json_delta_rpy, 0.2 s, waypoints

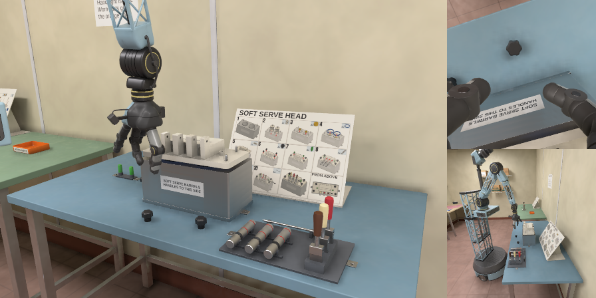R 530 16 179, 0 6 -100, 5 100 6, 58, tips 0 -47 176, 30 123 158, 0 34 177, -30 124 157. Base. Camera 7 -876 486, 66 71 -26, 73 -68 -3

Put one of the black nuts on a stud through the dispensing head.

{"arm": {"position": {"x": -5.8, "y": -2.4, "z": -22.9}, "rotation": {"roll": 0.4, "pitch": -0.3, "yaw": 2.0}, "thumb": {"thumb_x": 0.0, "thumb_y": 4.7, "thumb_z": 0.1}, "index": {"index_x": 0.0, "index_y": 1.4, "index_z": -1.2}, "middle": {"middle_x": 0.0, "middle_y": 5.1, "middle_z": 1.4}, "ring": {"ring_x": 0.0, "ring_y": 0.9, "ring_z": 0.0}}}
